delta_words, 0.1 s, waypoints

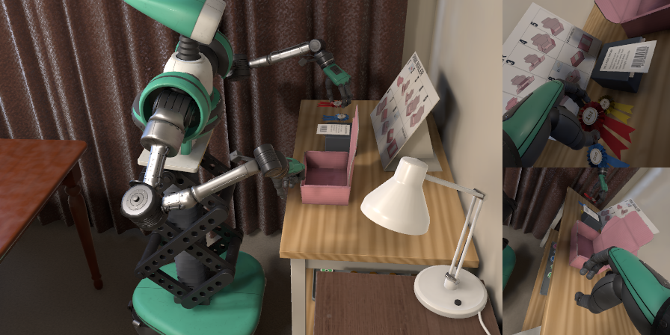R 52 858 1278, 8 98 15, 43 -18 88, 31, tips 15 24 124, 24 70 125, 6 70 125, -10 40 66, -22 39 59. L 279 885 1892, 7 100 1, -63 4 77, 51, tips 15 -14 124, 23 -81 125, 6 -80 125, -10 -42 56, -22 -42 51. Base. Camera 1798, -3 52 85, 100 5 0

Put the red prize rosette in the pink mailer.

R up 1 open 1t500501500i500501500r500500499l501500500 L left 20 up 20 near 100 cw 8 tipright 2 close 14t501486498i499508499m500506498r500500501l501500501 B500500500
